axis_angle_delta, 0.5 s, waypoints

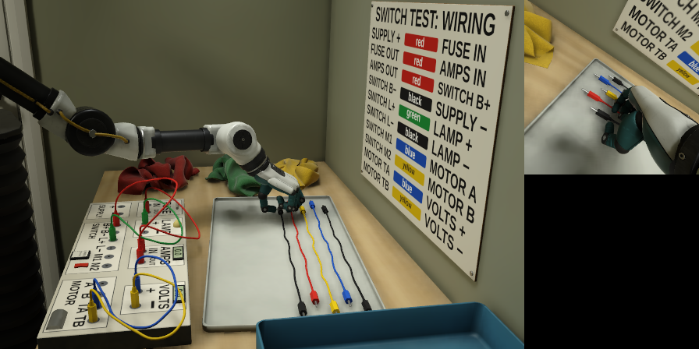R 667 -351 9, 4 8 -100, 88 -47 0, 10, tips 18 29 106, 18 65 107, 6 43 74, -10 40 66, -22 39 59. Base. Camera -6 -1348 503, 50 81 -31, 85 -53 0

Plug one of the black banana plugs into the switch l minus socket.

position: 0.0 0.0 -0.9; rotation: -0.30 -0.95 -0.07 0.1; gripper: 1.1; thumb: 0.0 0.0 0.0; index: 0.0 0.0 0.0; middle: 0.0 0.0 0.0; ring: 0.0 0.0 -0.1; little: 0.1 0.0 0.0
base: 0.0 0.0 0.0
